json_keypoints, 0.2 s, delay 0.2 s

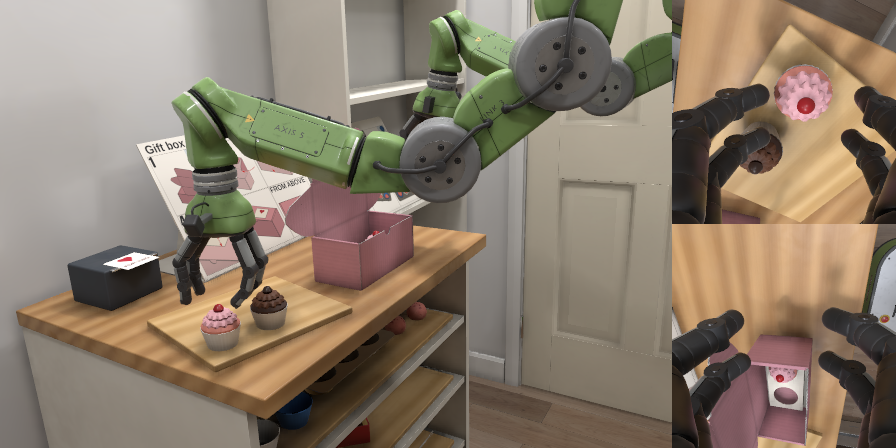R 485 -179 186, 21 1 -98, -98 0 -21, 55, tips 18 -36 147, 18 35 147, -18 35 147, -18 -35 147. L 508 401 95, 0 0 -100, 93 36 0, 60, tips 19 58 147, 18 -18 147, -18 -18 147, -18 55 147. Base. Camera -92 948 414, 57 -77 -28, -81 -58 -6
{"right": {"points": [460.3, -180.4, 303.4, 522.1, -178.6, 193.9, 448.7, -178.7, 178.2], "thumb": [18.4, -35.9, 147.0], "index": [18.4, 35.2, 146.7], "middle": [-18.4, 35.2, 146.7], "ring": [-18.4, -35.2, 146.7]}, "left": {"points": [508.4, 400.4, 214.9, 545.9, 415.2, 95.0, 470.8, 386.4, 94.9], "thumb": [18.7, 58.0, 147.0], "index": [18.4, -18.5, 146.8], "middle": [-18.4, -18.3, 146.6], "ring": [-18.4, 55.1, 147.3]}, "base": [0.0, 0.0, 0.000]}

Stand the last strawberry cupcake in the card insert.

{"right": {"points": [460.4, -180.3, 303.3, 522.3, -178.5, 193.9, 448.8, -178.6, 178.1], "thumb": [18.4, -35.7, 147.0], "index": [18.4, 35.5, 147.0], "middle": [-18.4, 35.5, 147.0], "ring": [-18.4, -35.5, 147.0]}, "left": {"points": [507.9, 399.6, 178.0, 545.9, 414.2, 58.0, 469.6, 385.7, 58.0], "thumb": [18.7, 59.7, 147.0], "index": [18.4, -18.6, 146.7], "middle": [-18.4, -17.4, 146.5], "ring": [-18.4, 57.6, 146.6]}, "base": [-0.1, 0.0, 0.000]}
